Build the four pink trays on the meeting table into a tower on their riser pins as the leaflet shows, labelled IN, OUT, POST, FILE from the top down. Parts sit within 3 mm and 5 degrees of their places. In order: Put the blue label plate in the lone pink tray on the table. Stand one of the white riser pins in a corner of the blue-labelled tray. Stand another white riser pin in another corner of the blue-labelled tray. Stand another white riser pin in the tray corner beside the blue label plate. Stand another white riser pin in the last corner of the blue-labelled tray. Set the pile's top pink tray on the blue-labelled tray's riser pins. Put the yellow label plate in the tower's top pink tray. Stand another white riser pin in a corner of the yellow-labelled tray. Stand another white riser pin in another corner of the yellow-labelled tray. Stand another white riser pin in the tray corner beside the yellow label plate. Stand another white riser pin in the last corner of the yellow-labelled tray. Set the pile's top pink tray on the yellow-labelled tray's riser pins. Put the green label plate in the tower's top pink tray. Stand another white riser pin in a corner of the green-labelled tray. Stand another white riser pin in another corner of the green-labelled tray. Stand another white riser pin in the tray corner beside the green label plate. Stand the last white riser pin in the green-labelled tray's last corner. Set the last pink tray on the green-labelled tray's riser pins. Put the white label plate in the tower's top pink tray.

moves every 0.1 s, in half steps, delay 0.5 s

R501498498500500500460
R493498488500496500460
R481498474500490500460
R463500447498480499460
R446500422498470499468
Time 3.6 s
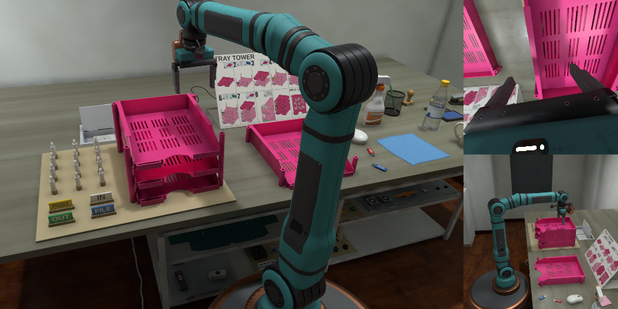C531 R477616539500600500411500454110

R430500402497462498500
R420500391497458498500
R416500386497456498500
R416500384497454498500
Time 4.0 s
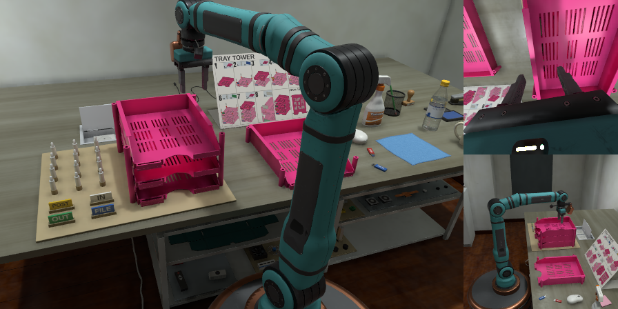C531 R474616536500600500413500450043

R416502384497454498500
R416504384495454497500
R416508384495454497500
R417512385495454497500
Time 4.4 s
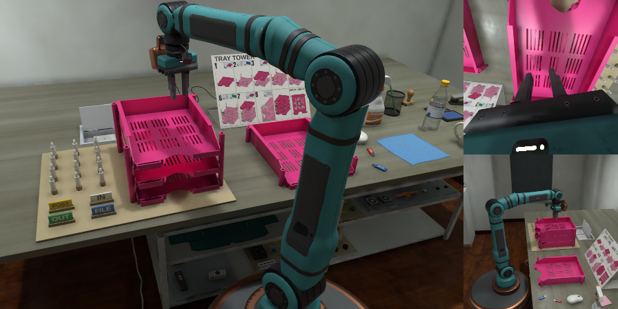C531 R462616520502600499426501432033

R417516385497454498500
R418522388497454498500
R420532389497454498500
R420542391497454498500
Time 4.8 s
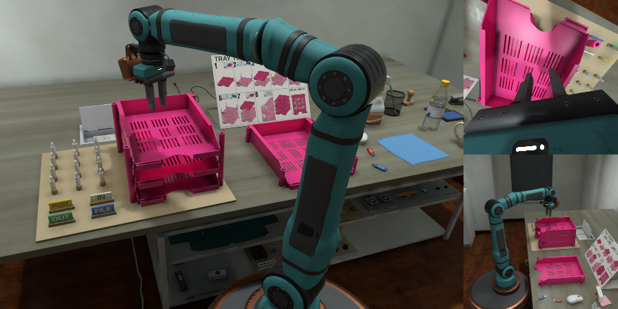C531 R449617502505600498446501416033

R424556396498456496500
R429572404498456496500
R438588415498456496500
R448604426498454496500
